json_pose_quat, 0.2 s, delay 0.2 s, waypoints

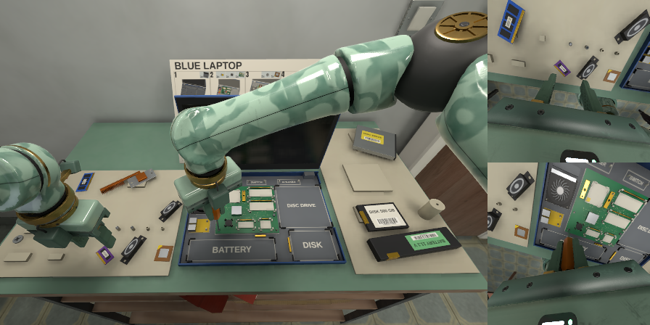R 386 57 101, -1 -1 -100, 54 -84 0, 16. L 332 296 82, 0 0 -100, -5 -100 0, 47. Base. Head -1 47. Camera 151 -1 507, 68 -1 -73, -1 -100 0
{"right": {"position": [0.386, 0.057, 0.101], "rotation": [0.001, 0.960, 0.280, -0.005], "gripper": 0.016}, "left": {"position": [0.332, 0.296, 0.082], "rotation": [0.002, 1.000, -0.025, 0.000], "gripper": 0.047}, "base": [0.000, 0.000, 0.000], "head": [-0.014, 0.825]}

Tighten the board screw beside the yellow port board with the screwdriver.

{"right": {"position": [0.386, 0.057, 0.099], "rotation": [0.000, 1.000, 0.024, -0.005], "gripper": 0.010}, "left": {"position": [0.333, 0.296, 0.082], "rotation": [0.001, 1.000, -0.026, 0.002]}, "head": [-0.016, 0.826]}
